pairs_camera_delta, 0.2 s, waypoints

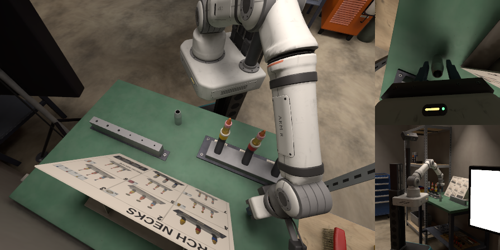R 210 249 513, -1 53 85, -98 14 -11, 44. Base. Camera 609, 1 -54 -84

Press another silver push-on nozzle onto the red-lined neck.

position x=+0 y=+3 z=+6 rotation rx=+0.0 ry=-0.1 rz=-0.4 | base forward=+0 left=+0 turn_left=+0.0
